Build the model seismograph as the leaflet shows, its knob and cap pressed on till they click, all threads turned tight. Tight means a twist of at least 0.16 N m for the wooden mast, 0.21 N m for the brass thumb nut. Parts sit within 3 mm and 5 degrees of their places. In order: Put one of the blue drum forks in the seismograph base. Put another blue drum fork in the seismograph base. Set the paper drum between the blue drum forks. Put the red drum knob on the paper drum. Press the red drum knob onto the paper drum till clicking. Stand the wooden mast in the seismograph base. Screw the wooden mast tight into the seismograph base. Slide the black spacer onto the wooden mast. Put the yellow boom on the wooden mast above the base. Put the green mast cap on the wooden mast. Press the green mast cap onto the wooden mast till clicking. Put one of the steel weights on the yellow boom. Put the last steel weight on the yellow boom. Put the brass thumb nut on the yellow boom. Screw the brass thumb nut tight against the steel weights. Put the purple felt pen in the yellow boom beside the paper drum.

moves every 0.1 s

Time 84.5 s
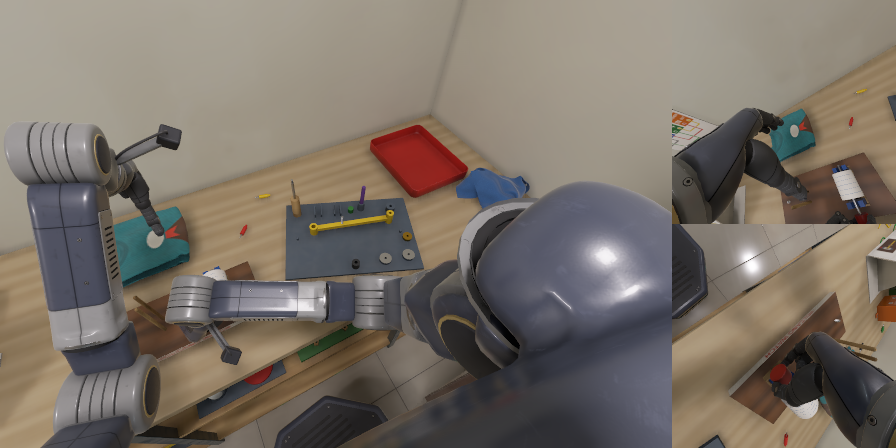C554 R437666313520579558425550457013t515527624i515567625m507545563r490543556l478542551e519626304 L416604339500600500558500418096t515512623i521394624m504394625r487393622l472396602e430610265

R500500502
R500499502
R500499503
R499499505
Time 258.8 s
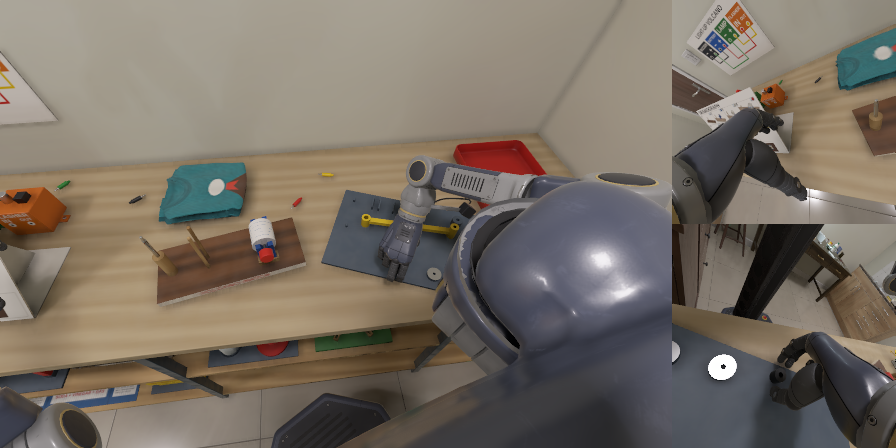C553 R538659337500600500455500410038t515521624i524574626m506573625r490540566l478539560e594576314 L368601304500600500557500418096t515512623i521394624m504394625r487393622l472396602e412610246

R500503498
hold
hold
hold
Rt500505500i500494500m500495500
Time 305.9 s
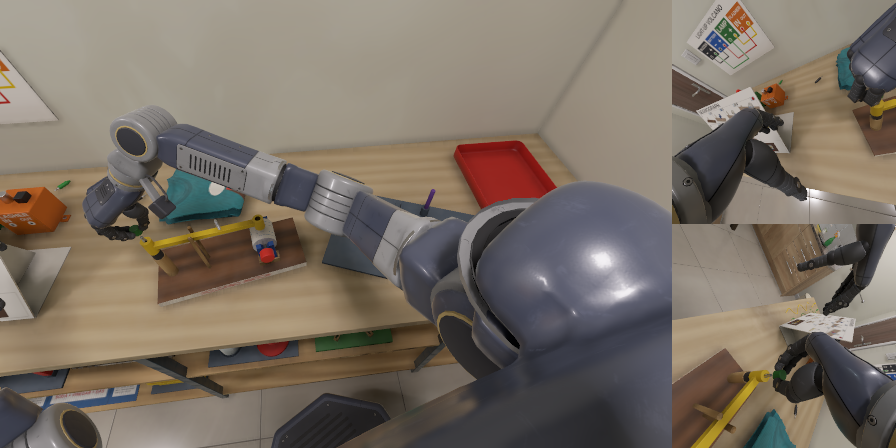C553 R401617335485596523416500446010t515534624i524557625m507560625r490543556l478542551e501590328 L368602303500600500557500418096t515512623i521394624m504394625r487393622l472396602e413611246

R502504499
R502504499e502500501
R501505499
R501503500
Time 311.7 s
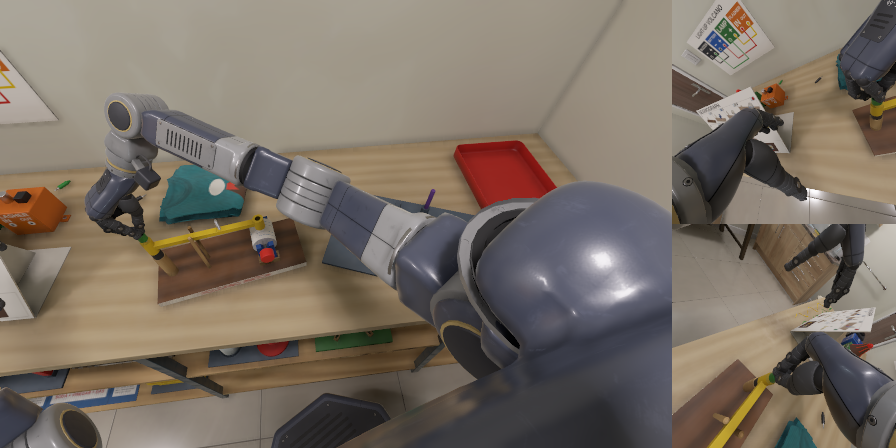C553 R401618336500600500416500446000t514542625i524549625m506551625r490540562l479539556e492581326 L368602303500600500557500418096t515512623i521394624m504394625r487393622l472396602e413611246

R501504500t501506498i500500499m500498499r499501499
R501505499t501509497i499498499m500497499
R502506499
R502507500
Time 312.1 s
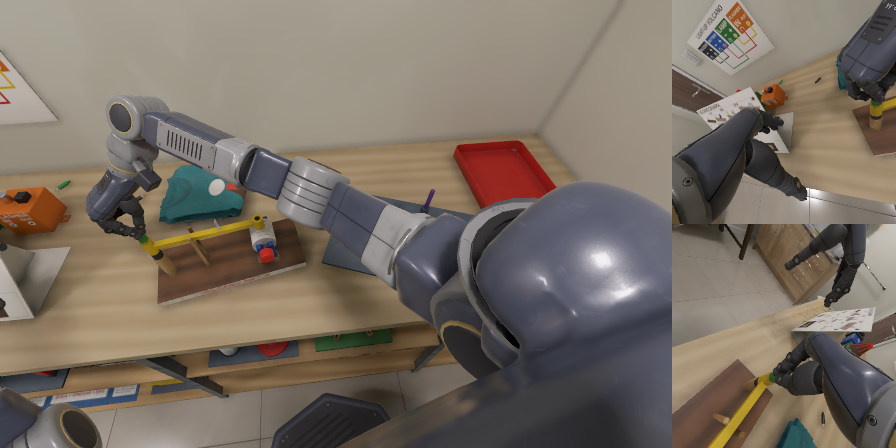C553 R402616333499600500416500445000t514541625i523548625m506550624r490541561l479540555e494578324 L370599301500600500558500418096t515512623i521394624m504394625r487393622l472396602e415608244

R501508500r500500499
R501509499
R500500500500500500500
R501500500
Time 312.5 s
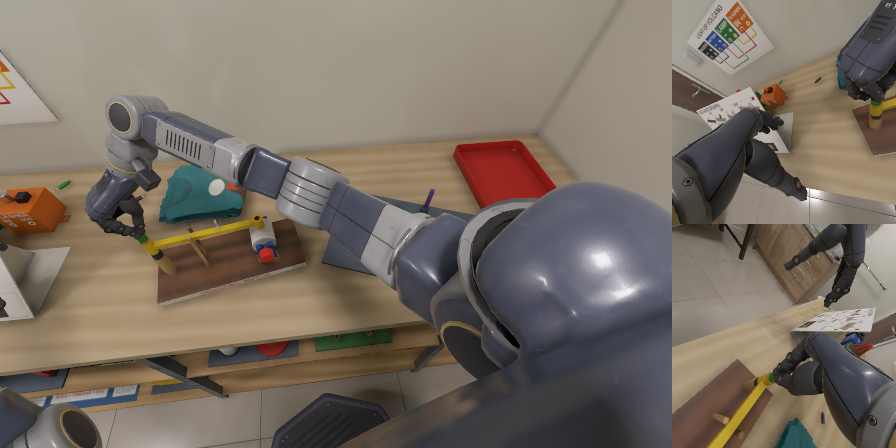C553 R399624336500600500416500446000t514541625i523548625m506550625r490541560l479540555e490586326 L367607304500600500557500418096t515512623i521394624m504394625r487393622l472396602e411616246

Rt501506498i500501500m500499500
Rt502510497i500499499m500498499
hold
hold
R502499499i500501500
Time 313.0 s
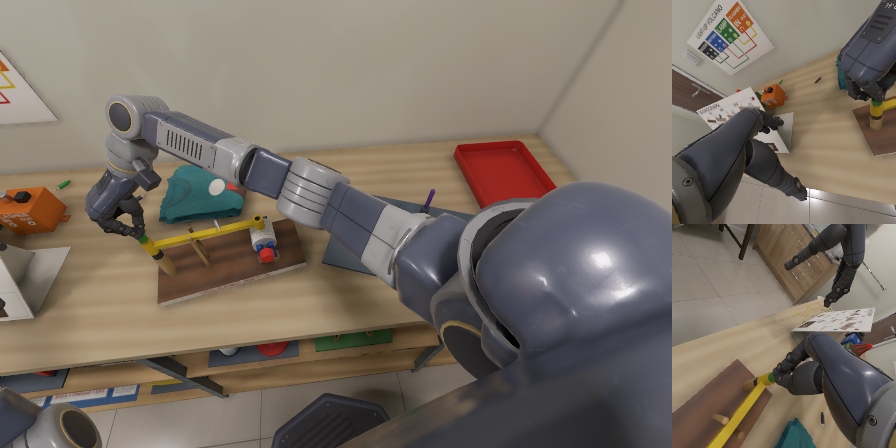C553 R400619336499600500416500446000t514542625i523548625m507550625r490541560l479540555e491581326 L368602303500600500557500418096t515512623i521394624m504394625r487393622l472396602e412611246

R502493499500500499500t501505498i500502500m500501500r500500501
R503485499t501491500i502513502m500513501r500500502l500500502
R508475499500499500500t501481500i502525501m501521501r500501503l500499504
R516471499500498500500t501476501i502526501m500521500r500501503l500499504
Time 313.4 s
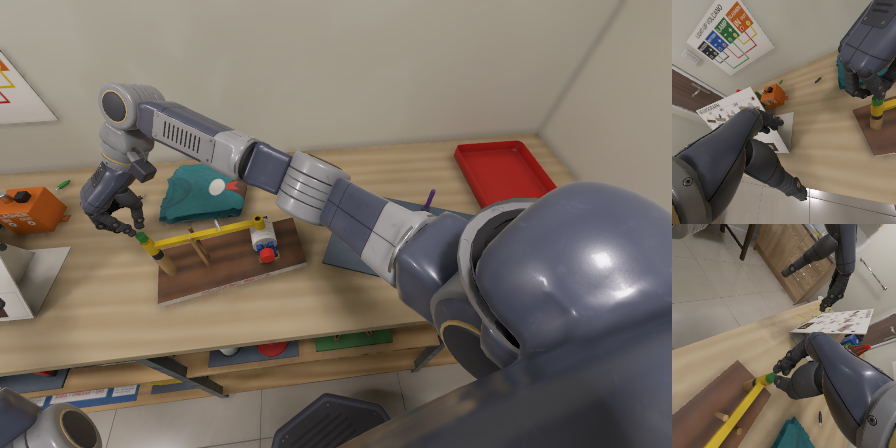C553 R402613336500600500416501445012t515534625i525559628m507562626r490541563l479540557e492579327 L368602303500600500557500418096t515512623i521394624m504394625r487393622l472396602e413611246

R530476499499496500500t500481500i499518499m499516500r500500502
R544485499499494500500i499510498r500500502
R555494500500492500500r500499501e538519514
R562500500500491500500r500499501e543522511
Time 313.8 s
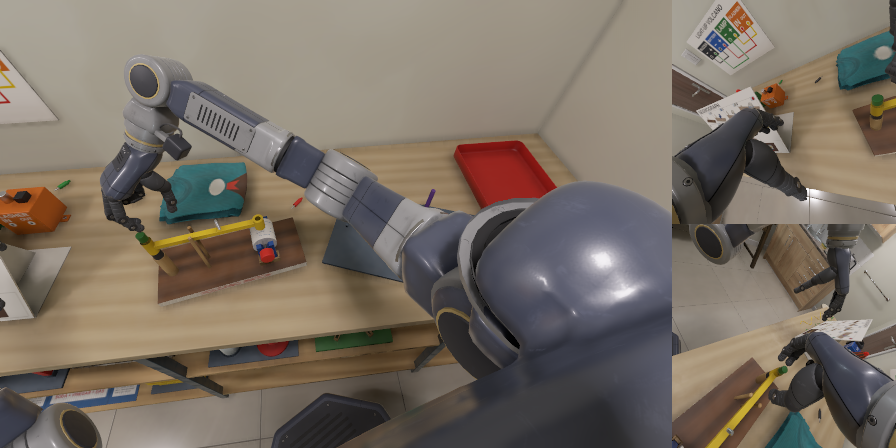C553 R419605336500600501421500438047t515516625i524578625m506578626r490541565l478539559e505585333 L368602303500600500557500418096t515512623i521394624m504394625r487393622l472396602e413611246

R564503499499491500500r500499501e542523506
R564503498499491499500e540521502
R564503498500490499500e542516501
R563503499500490499500e550505505
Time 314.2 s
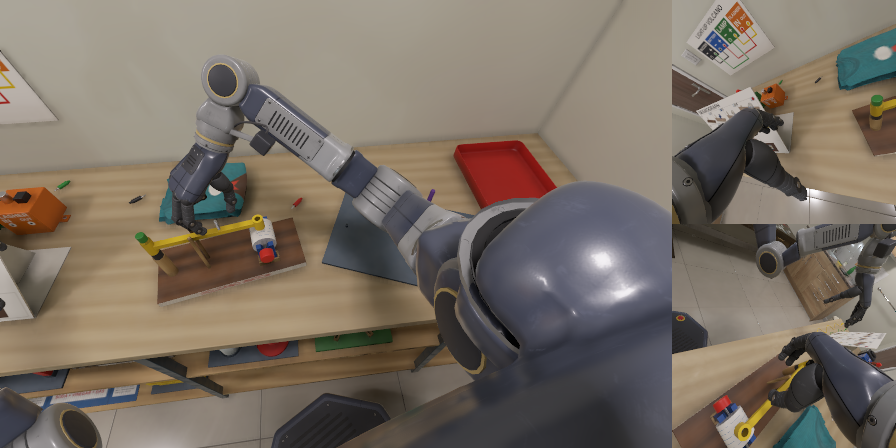C553 R447607335499600501431500428049t515515625i524579625m506578626r490540566l478539559e524594334 L368602303500600500557500418096t515512623i521394624m504394625r487393622l472396602e412610246

R563503499499491499500e558493508
R564503499499491499500e562486506
R564502499499491499500e563481501
R563502499499490499500e561475497
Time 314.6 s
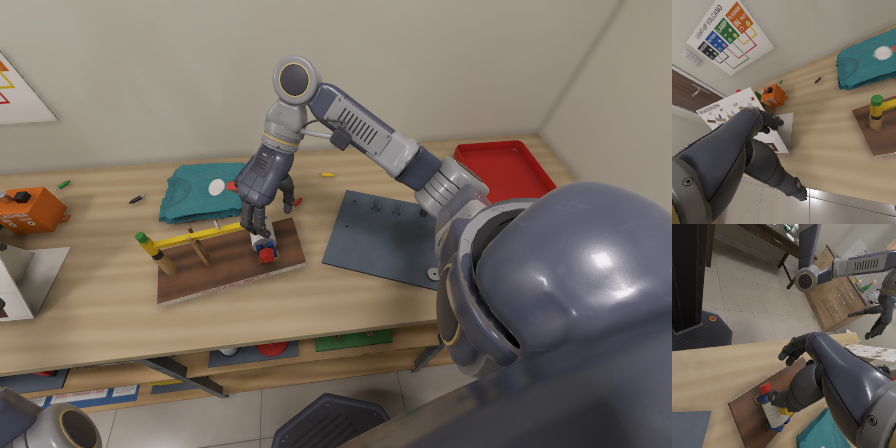C553 R475608335500600501441500419049t515515625i524579625m506578626r490540566l478539559e552590336 L368601303500600500557500418096t515512623i521394624m504394625r487393622l472396602e412610246

R563503499499490499500e561469492
R563504499499491499500e560466486
R563505499499491500500e554467480
R562508498499491500500e549467475
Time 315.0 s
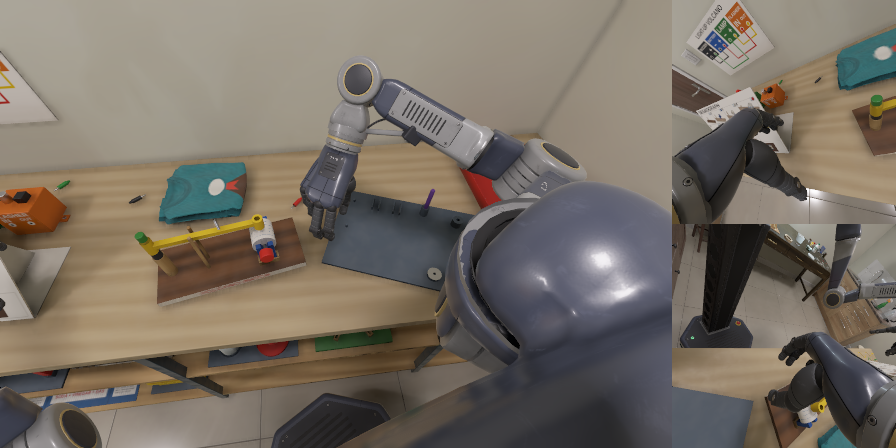C553 R502610335500600500453500412049t515515625i524579625m506578626r490540566l478539559e578576329 L368601303500600500557500418096t515512623i521394624m504394625r487393622l472396602e412610246

R561515498500491499500e541471473
R559522499500492499500e534476472
R556526499499492500500e528483472
R555528499500492500500e522485474
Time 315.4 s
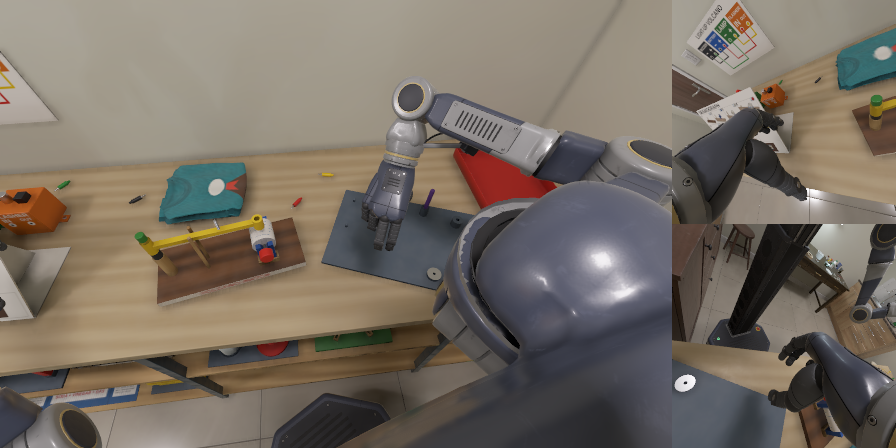C553 R528619335500600500465500406049t515515625i524579625m506578626r490540566l478539559e595566316 L368601304500600500557500418096t515512623i521394624m504394625r487393622l472396602e412610246

R555529499500492499500e517479479
R553529499500492499500e514483481
R547529499500493499500e509494486
R538529499500494499500e505496492
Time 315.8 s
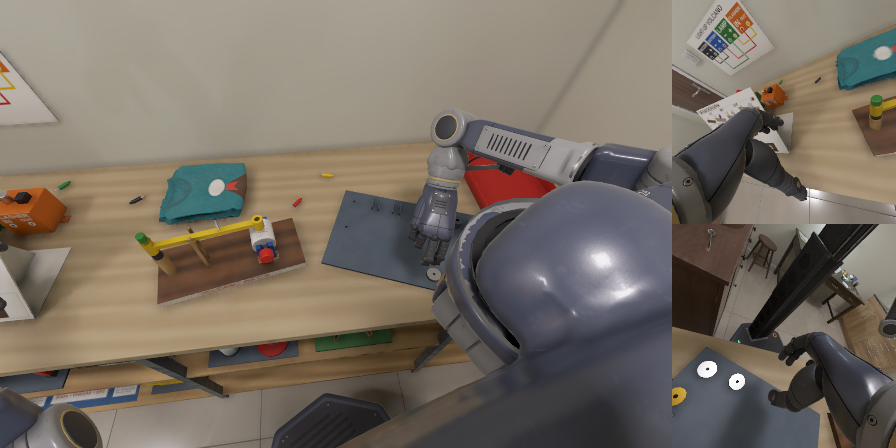C553 R554630333500600500477500403049t515515625i524579625m506578626r490540566l478539559e604558306 L370599301500600500558500418096t515512623i521394624m504394625r487393622l472396602e415608244

R526529499e501500498
R515528499501498500500e499505501
R506522499e498510502
R501515498e498510502
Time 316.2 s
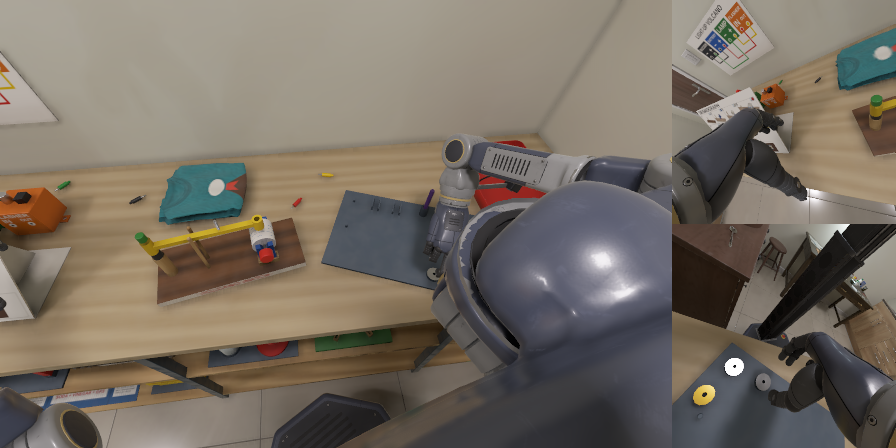C553 R562642333500600500481500402049t515515625i524579625m506578626r490540566l478539559e604559305 L370599301500600500558500418096t515512623i521394624m504394625r487393622l472396602e415608243

R500509498500500499500
R499504499
R499501499
R500500499
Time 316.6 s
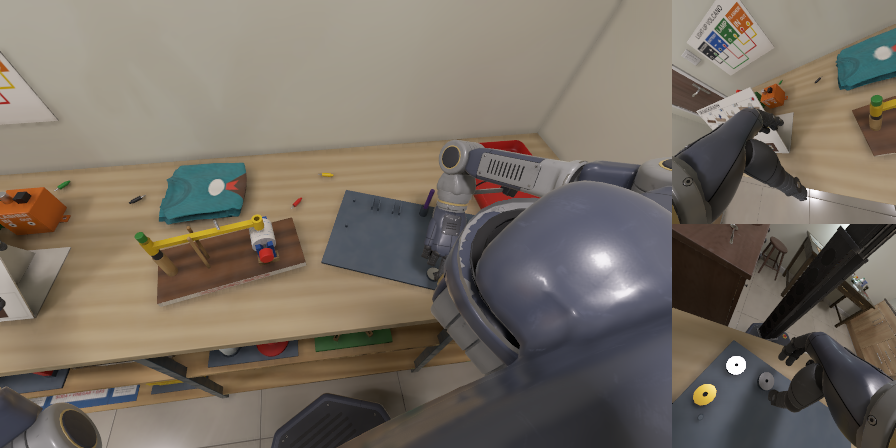C553 R560647335501600500480500402049t515515625i524579625m506578626r490540566l478539559e601564307 L368602304500600500557500418096t515512623i521394624m504394625r487393622l472396602e412610246

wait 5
R499499498
hold
hold
hold
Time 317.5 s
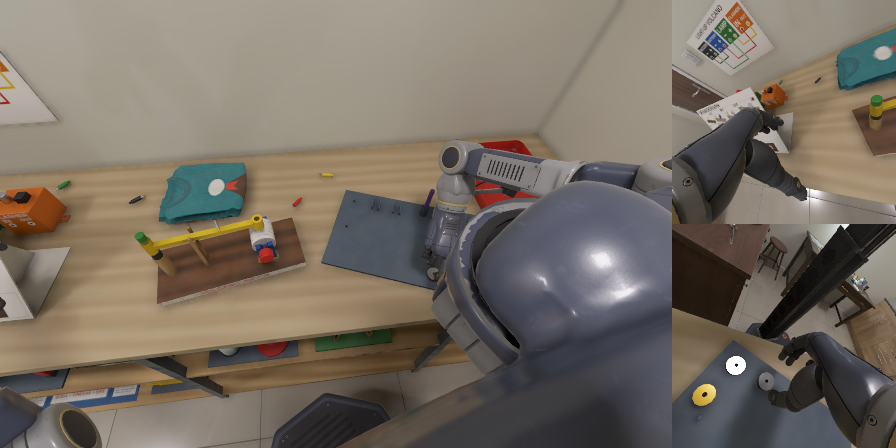C553 R559647334501600500480500402049t515515625i524579625m506578626r490540566l478539559e601564307 L368602304500600500557500418096t515512623i521394624m504394625r487393622l472396602e412611246

R499505499
R498512499
R498517499
R499520499
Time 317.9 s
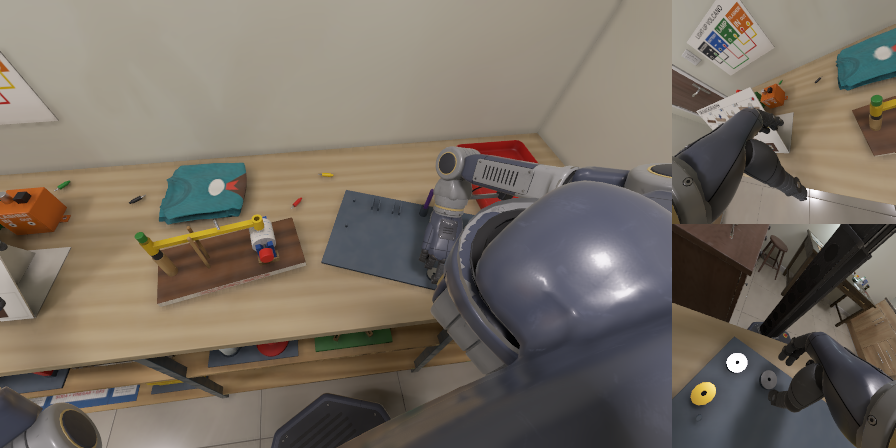C553 R559652334501600500480500402049t515515625i524579625m506578626r490540566l478539559e600567308 L368602304500600500557500418096t515512623i521394624m504394625r487393622l472396602e412611246

R500519499
R499516498e496507504
R500512498
R500507499
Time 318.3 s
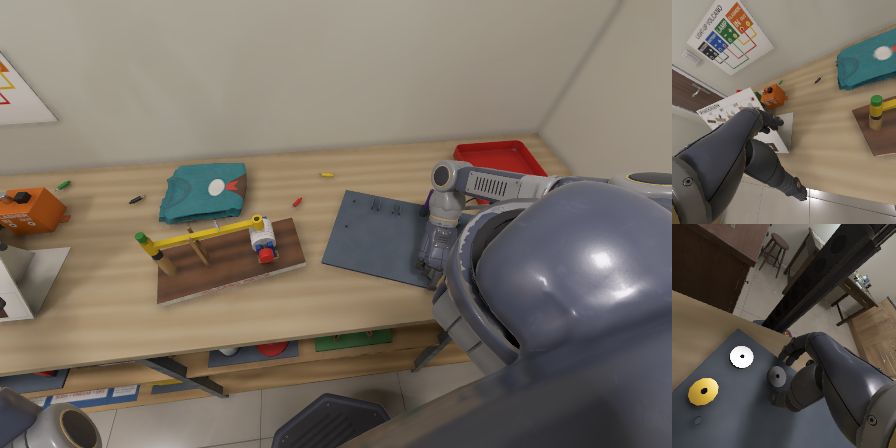C553 R561657333501600500481500402049t515515625i524579625m506578626r490540566l478539559e601568307 L370599301500600500558500418096t515512623i521394624m504394625r487393622l472396602e415608244

R500503499
hold
hold
Rt500506500i500495500m500495500
hold
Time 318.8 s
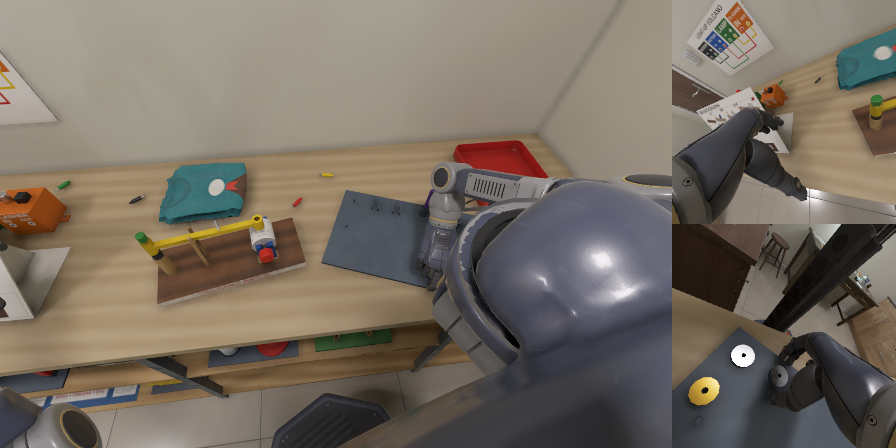C553 R561658333501600500481500402047t515516625i524578625m506578625r490540566l478539559e601569308 L370599301500600500558500418096t515512623i521394624m504394625r487393622l472396602e415608244

Ri500495500m500495500
Rt500505500i500496500m500495500
Rt500505500i500496500m500495500
Rt500506499i500496500m500495500
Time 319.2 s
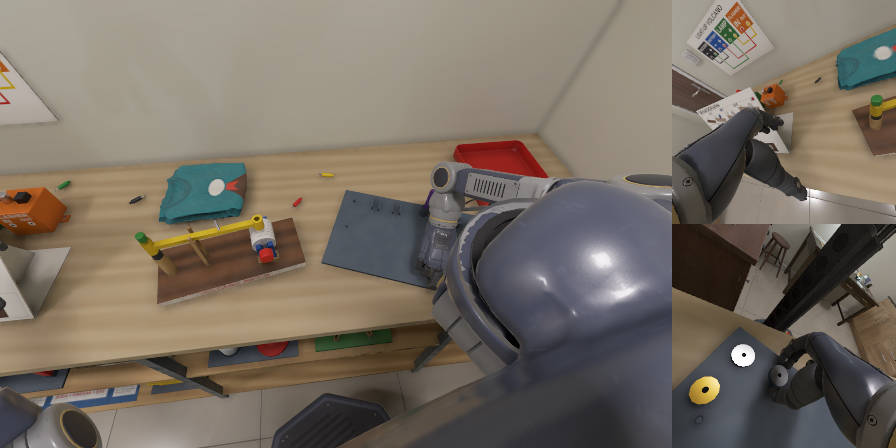C553 R561658333501600500481500402036t515520625i524571625m506570625r490540566l478539559e601569308 L370599301500600500558500418096t515512623i521394624m504394625r487393622l472396602e415608244

Rt500506499i500496500m500495500
Rt500506500i500496500m500495500
Ri500496500m500495500
Rt500499500i500498500m501500500
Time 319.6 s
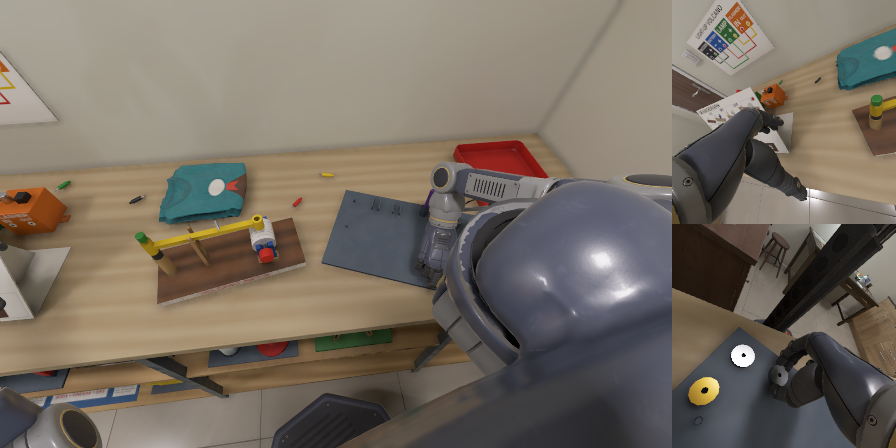C553 R561658333501600500481500402028t515524625i524567625m506566626r490540566l478539559e601569308 L370599301500600500558500418096t515512623i521394624m504394625r487393622l472396602e415608244

Rt500504499i499499500m500498499
Rt500509498i499497499m500497498r500500497l501501498
Rt501513497i499495499m500495498
Rr500500497l501500497
Rm500494498r500500497l500500498
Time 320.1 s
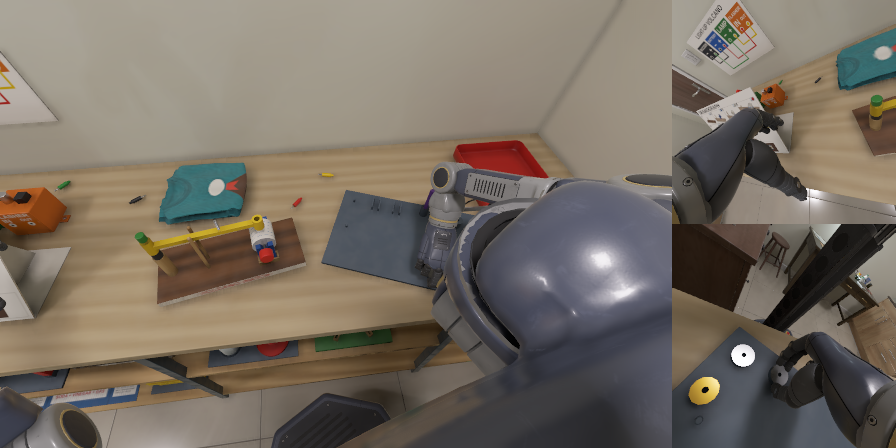C553 R561658333501600500481500402025t515525624i524567625m506565625r490540563l479539557e601569308 L370599301500600500558500418096t515512623i521394624m504394625r487393622l472396602e415608244

Ri499494498r500500497l500500498
Rr500500497l500500498
hold
Ri499495499r500501497l501501498
R500496499
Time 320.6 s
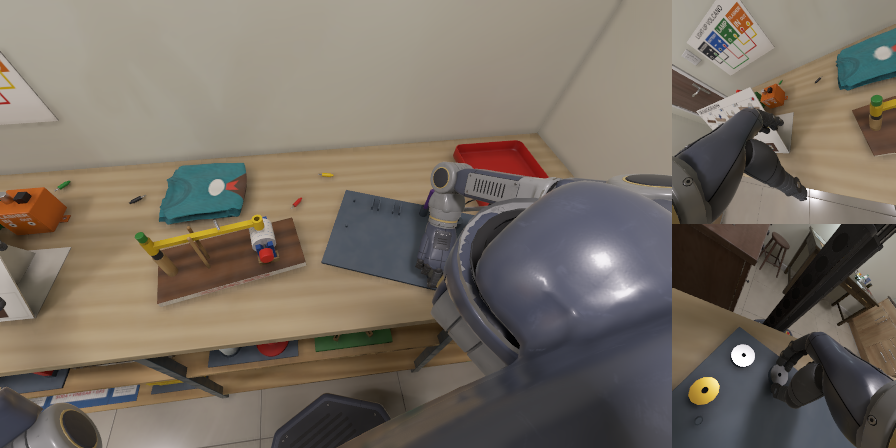C553 R561658333501600500481500402025t515525624i524567625m506565625r490540559l479540553e601569308 L370599301500600500558500418096t515512623i521394624m504394625r487393622l472396602e415608244

R499489499r500501498l500501498
R496481499t500508498i500496499m500497499r500501498
R491475500l500501498
R480473501500501500500m500496499r499501499l500501499e498489507
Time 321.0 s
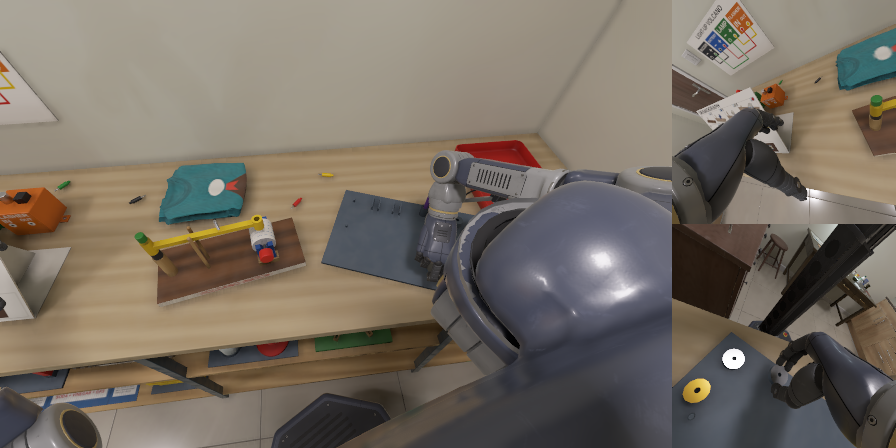C553 R558649333501600500480500402026t515525624i524567625m506565625r490541556l479541551e601566307 L370599301500600500558500418096t515512623i521394624m504394625r487393622l472396602e415608244

R467475502500502500500t501510498i499495499r499502499e493491514
R457478503500503500500t501511498m499495499e487495521
R450478504500504500500t501512498i499494499m499494498e483498524
R446478505500504501500e478501527
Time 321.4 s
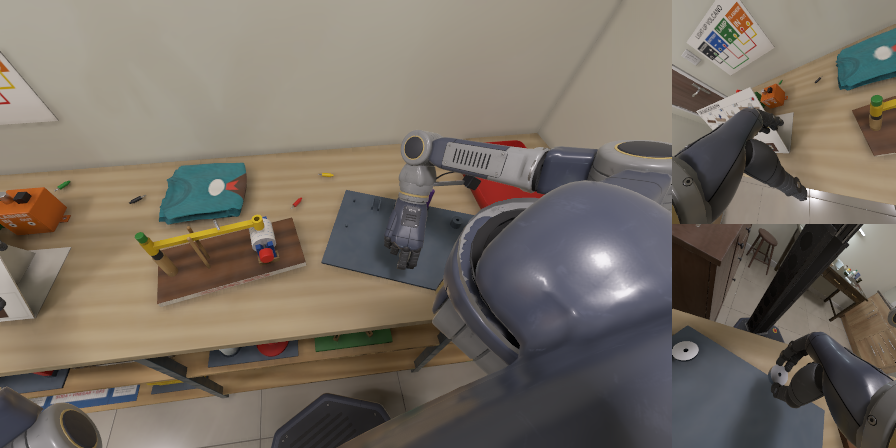C553 R538639335501600500476500403025t515526624i524567626m506565625r490543556l478542551e596563315 L370599301500600500558500418096t515512623i521394624m504394625r487393622l472396602e415607244

R445478504500503501500e476498528
R445478504500503501500e472497529
R445477504500504501500e469497528
R446477504500504501500e466496527
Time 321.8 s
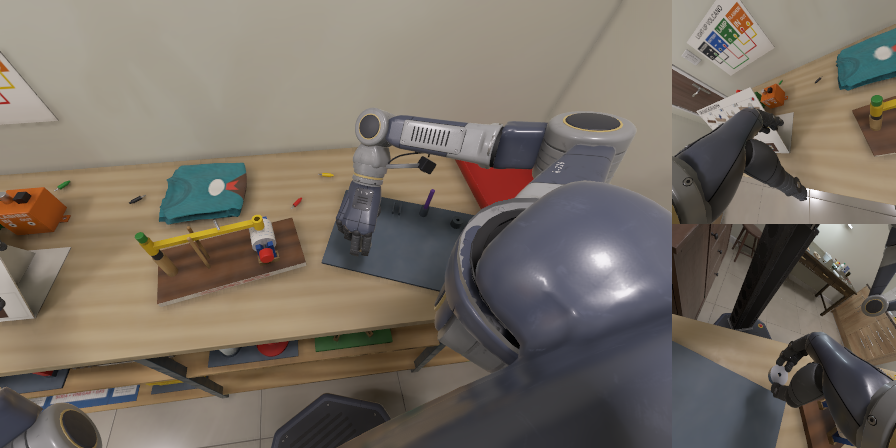C553 R513629337500600500470500404025t515526625i524567626m506565625r490543556l478542551e584561328 L370599301500600500558500418096t515512623i521394624m504394625r487393622l472396602e415607243

R446478504500504501500
R445478504500504501500
R445477504500503500500e457495522
R445477505501503500500e454490520
